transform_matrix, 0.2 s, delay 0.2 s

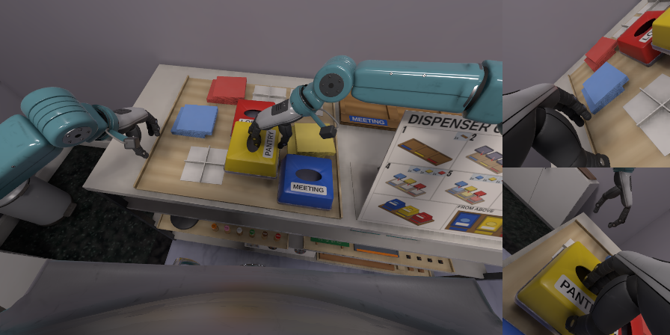R 456 -33 128, 0 -1 -100, 12 99 0, 39, tips 15 19 124, 21 73 125, 4 73 125. L 439 279 138, 0 0 -100, -100 5 0, 56, tips 15 -12 124, 21 -82 125, 4 -82 125. Base. Camera 122 3 565, 51 2 -86, 4 -100 0
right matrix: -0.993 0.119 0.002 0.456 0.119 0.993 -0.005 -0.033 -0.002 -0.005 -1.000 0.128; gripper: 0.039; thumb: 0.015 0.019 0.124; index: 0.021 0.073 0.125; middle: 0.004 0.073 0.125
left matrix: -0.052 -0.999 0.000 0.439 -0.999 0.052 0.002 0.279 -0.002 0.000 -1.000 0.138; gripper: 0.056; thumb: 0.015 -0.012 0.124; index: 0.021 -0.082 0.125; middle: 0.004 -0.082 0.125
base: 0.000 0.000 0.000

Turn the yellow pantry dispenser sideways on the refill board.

right matrix: -0.935 0.355 -0.004 0.444 0.355 0.935 -0.003 -0.029 0.003 -0.004 -1.000 0.156; gripper: 0.024; thumb: 0.016 0.025 0.123; index: 0.021 0.071 0.124; middle: 0.004 0.071 0.124
left matrix: -0.052 -0.999 0.000 0.439 -0.999 0.052 0.003 0.279 -0.003 0.000 -1.000 0.137; thumb: 0.015 -0.011 0.124; index: 0.021 -0.082 0.126
